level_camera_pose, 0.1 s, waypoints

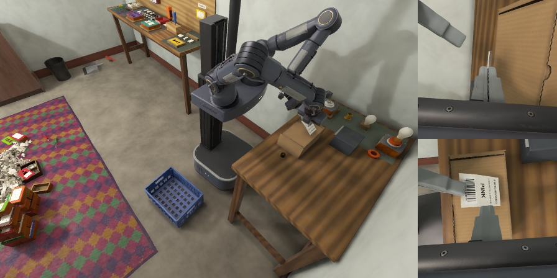R 491 668 677, 37 88 31, 65 0 -76, 0. L 497 701 746, 37 44 -82, -30 89 35, 0. Base. Camera 856, 0 76 65, 100 0 0
R623667419537588531565500424000 L624675437537544418470589535000 B500500500

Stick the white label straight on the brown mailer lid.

R623667419537587531565499424000 L621676436535548419468587537000
